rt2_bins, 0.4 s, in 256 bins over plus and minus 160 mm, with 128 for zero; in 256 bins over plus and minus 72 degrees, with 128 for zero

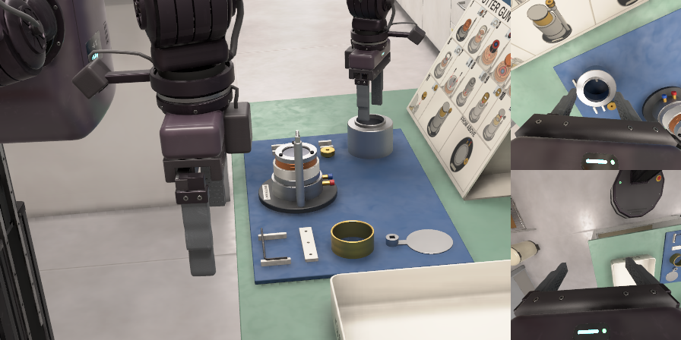R 336 -466 314, 0 0 -100, 0 100 0, 110. L 555 330 100, 0 0 -100, -39 -92 0, 71. Base. Camera 426 -1080 672, -6 89 -44, 100 4 -7

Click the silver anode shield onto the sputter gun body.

0 128 128 128 128 128 128 0 128 128 116 127 128 128 90 128 128 128
